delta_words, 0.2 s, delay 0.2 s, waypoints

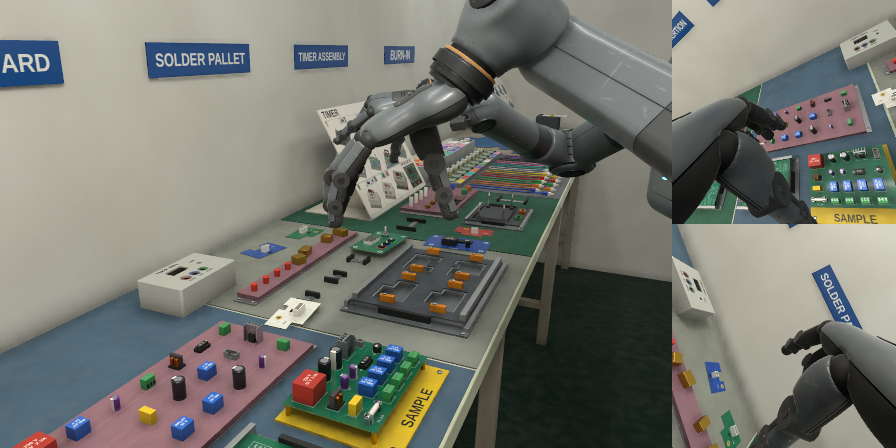R 58 173 1062, -41 82 40, -91 -40 -12, 71, tips 17 -13 122, 29 105 124, 6 44 75, -13 40 67. L 59 158 567, 0 100 0, 100 0 -3, 96, tips 17 13 122, 29 -106 123, 6 -107 125, -18 -107 121. Base. Camera 401, 0 30 96, 100 1 0

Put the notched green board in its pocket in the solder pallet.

R right 40 down 60 near 40 tipnear 20 cw 7 tipright 15 close 1t500500500i500501500m500500499r500500500 L down 1 away 1 B500500500
